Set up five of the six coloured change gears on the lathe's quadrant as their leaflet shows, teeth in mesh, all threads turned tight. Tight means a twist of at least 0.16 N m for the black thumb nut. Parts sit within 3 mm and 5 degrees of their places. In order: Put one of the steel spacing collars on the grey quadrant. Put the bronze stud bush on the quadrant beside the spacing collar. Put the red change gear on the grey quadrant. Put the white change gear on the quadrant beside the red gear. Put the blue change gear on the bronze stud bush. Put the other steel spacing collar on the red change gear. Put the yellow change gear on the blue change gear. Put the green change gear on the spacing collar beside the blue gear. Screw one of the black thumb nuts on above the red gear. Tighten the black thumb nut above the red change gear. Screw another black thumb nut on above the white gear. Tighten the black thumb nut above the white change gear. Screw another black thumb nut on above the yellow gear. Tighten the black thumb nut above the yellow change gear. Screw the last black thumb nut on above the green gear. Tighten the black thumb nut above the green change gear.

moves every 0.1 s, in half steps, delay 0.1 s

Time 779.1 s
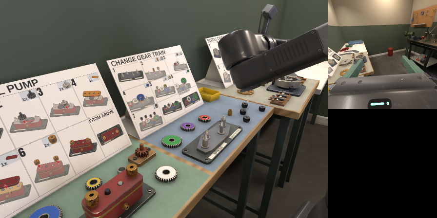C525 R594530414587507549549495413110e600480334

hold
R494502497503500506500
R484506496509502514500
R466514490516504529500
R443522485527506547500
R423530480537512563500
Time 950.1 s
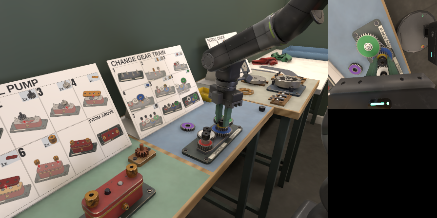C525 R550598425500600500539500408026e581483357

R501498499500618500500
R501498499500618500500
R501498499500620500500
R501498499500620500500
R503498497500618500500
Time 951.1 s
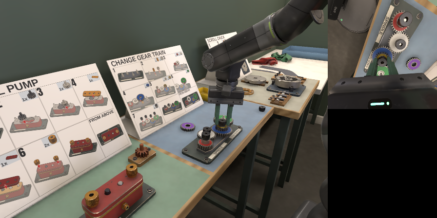C525 R550598425500600500404500528026e581483358

R501498499500618500500
R500498497500620500500
R500498497500620500500
R500498497500618500500
R501498499500618500500
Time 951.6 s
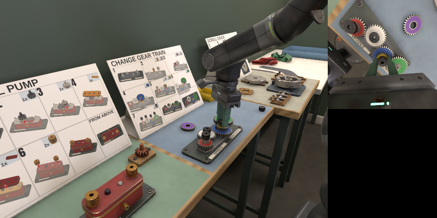C525 R550598425500600500484500599026e581483358

R501498499500618500500
R501498499500610500510
R501498499500570500500
hold
R501498499500504500500
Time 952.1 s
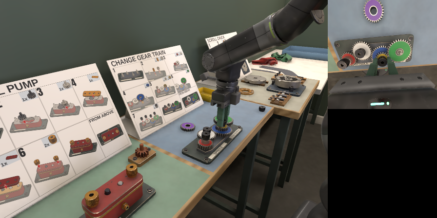C525 R550598425500600500565500576035e581483357

R500500500500492500500
R500500500500452500500
R500500497500410500500
R500498497500392500500
R501498499500388500500
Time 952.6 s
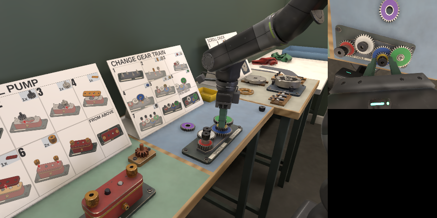C525 R550598425500600500525500597036e581483358

R500500500500388500500
R501500499500388500500
R501500499500386500500
R501498499500386500500
R500498500500388500500
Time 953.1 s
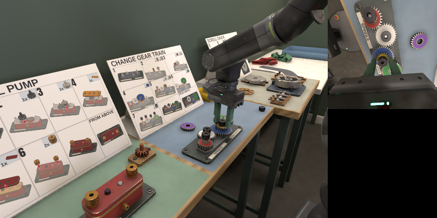C525 R550598425500600500427500568036e581483357

R500498500500396500464
R501500499500436500500
R501500499500478500500
R501500499500496500500
hold
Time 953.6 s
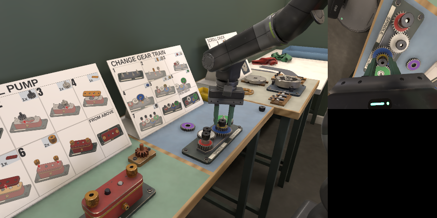C525 R550598425500600500401500514026e581483357

hold
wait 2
R501498499500544500500
R501500499500588500500
R501500499500604500500
R501500499500604500500
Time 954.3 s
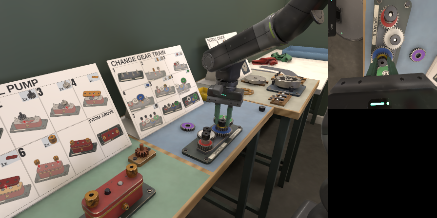C525 R550598425500600500416500554026e581483358

R501500499500604500500
R501500499500602500500
R501500499500582500500
R501500499500564500500
R501500499500556500500
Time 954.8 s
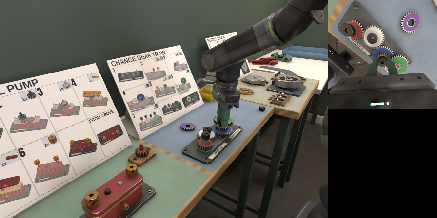C525 R550598425500600500486500599026e581483358

R501498499500554500500
R501498499500554500500
R501498499500550500500
R500498497500532500500
R499500499501514501500
